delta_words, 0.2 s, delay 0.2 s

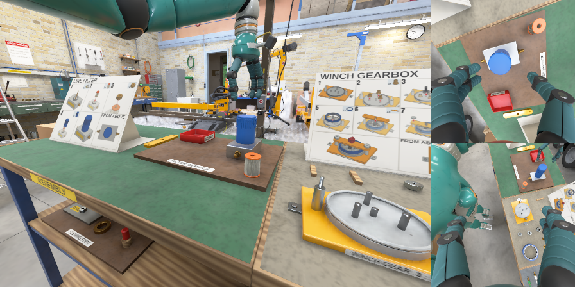R 261 -261 8, -50 78 37, 59 -1 81, 126, tips 0 -75 146, 12 74 147, -12 74 147. L 87 7 500, 5 100 -1, -72 3 -69, 81, tips 0 51 146, 12 -46 147, -12 -46 147. Base. Head 46 17. Camera 206, 0 30 95, 100 0 0

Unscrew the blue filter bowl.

R right 0 L right 4 down 9 away 4 tipaway 1 cw 2 tipleft 3 close 13t500490500i500508500m500508500 B500500500 E499500
